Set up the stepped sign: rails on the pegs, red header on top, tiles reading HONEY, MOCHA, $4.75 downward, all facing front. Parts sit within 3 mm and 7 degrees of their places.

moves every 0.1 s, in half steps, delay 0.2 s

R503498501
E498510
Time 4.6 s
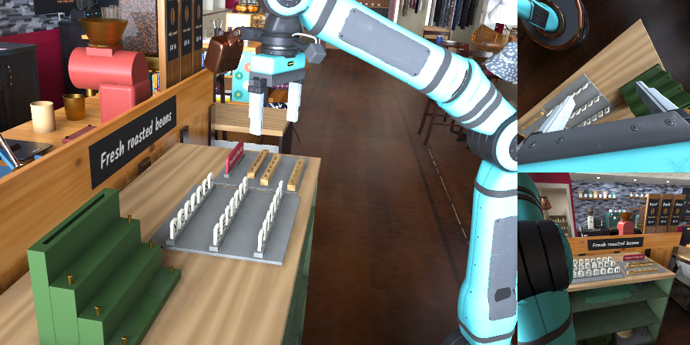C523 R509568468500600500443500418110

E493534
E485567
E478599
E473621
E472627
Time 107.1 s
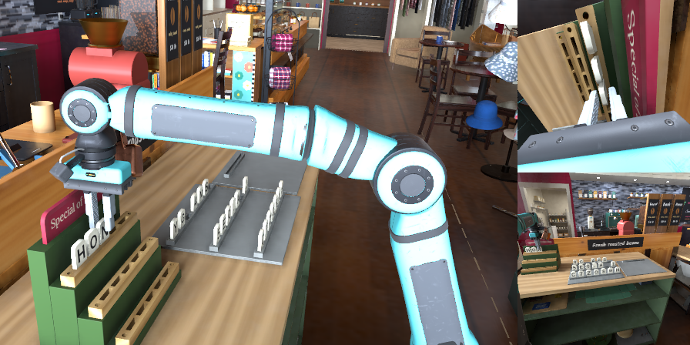C523 R430617456500600502402500517020

R533462545
R552476576
R571498601
R579518614498502500500
R582536617
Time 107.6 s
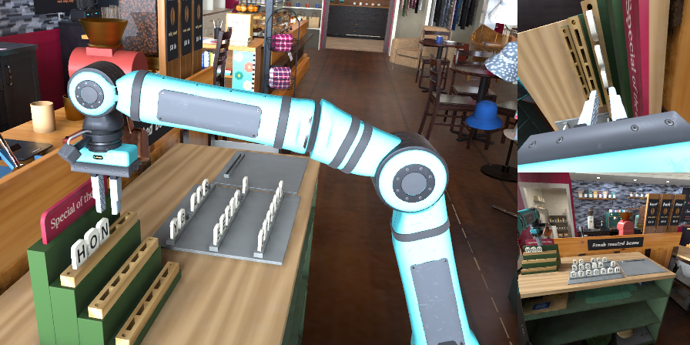C523 R434610461500600502402500517020

R582548617
R582556615500500500500
R582560613
R580564613
R581564611
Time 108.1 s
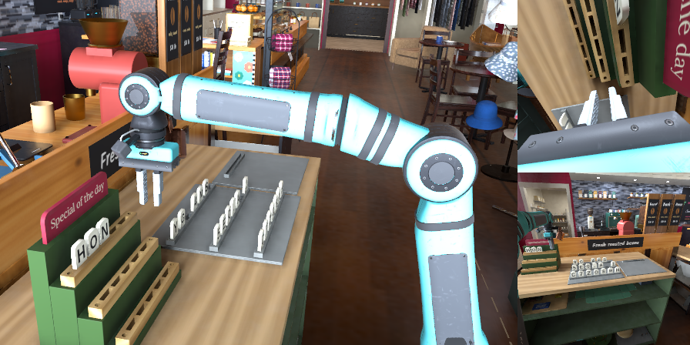C523 R449617484500600500402500518020

R581566611500500500500
R581564611
R582562613
R583558613
R580550605
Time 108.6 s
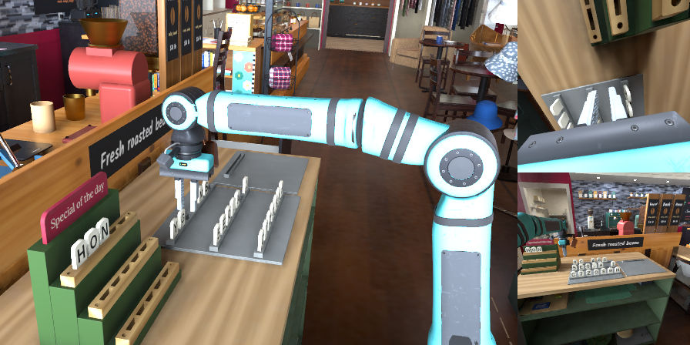C523 R465631507500600500402500518020

R572542595
R556532575
R540522552
R524512530
hold
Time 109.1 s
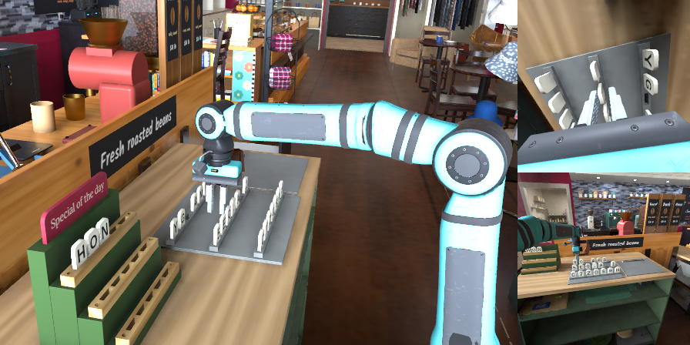C523 R479641527500600500402500518020

hold
hold
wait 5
R500498498
hold
hold
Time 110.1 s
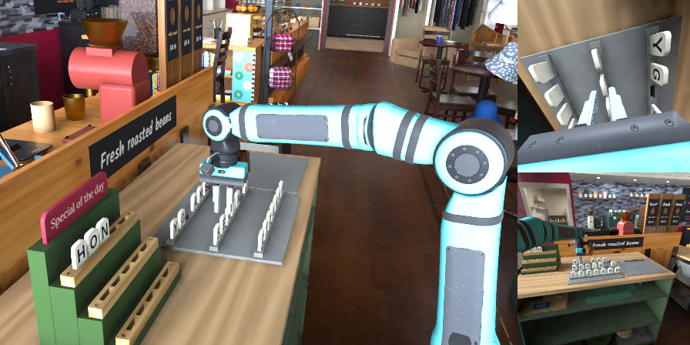C523 R482643531500600500402500518020

R502498500
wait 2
R502510498
R502522498
R502532498
R502532500
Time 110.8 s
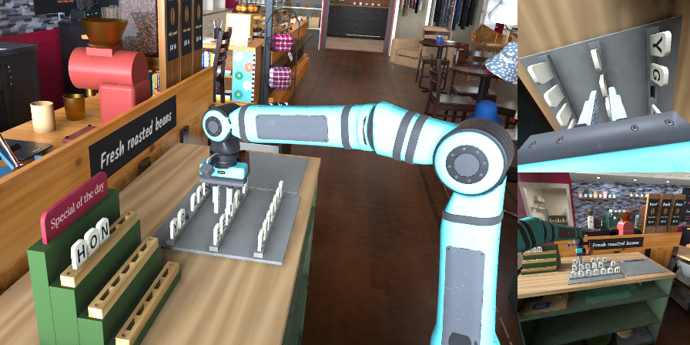C523 R482643531500600500402500518020

R502524500
R502514500
hold
R502502498
hold
